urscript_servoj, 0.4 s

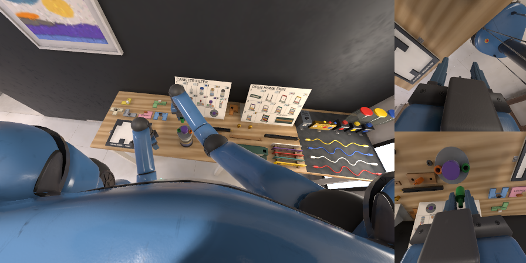R joints -40 42 57 0 -99 -147, 534 162 252, 0 0 -100, -11 99 0, 24. L joints 18 -8 120 0 -112 -69, 362 306 201, 0 0 -100, -78 -62 0, 56. Torso joints 791. Base. Camera 94 9 947, 46 6 -89, 13 -99 0
servoj([-0.6941, 0.7346, 1.0008, -0.0010, -1.7350, -2.5621]) # right
rq_move(191) # right
servoj([0.3091, -0.1349, 2.0868, 0.0005, -1.9535, -1.2098]) # left
rq_move(104) # left
set_torso([0.791])
set_base([0.000, 0.000, 0.0000])

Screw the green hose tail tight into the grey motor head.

servoj([-0.7724, 0.6473, 1.1325, 0.0041, -1.7781, -2.9073]) # right
rq_move(201) # right
servoj([0.3090, -0.1340, 2.0852, 0.0009, -1.9530, -1.2096]) # left
set_base([0.000, 0.000, -0.0002])
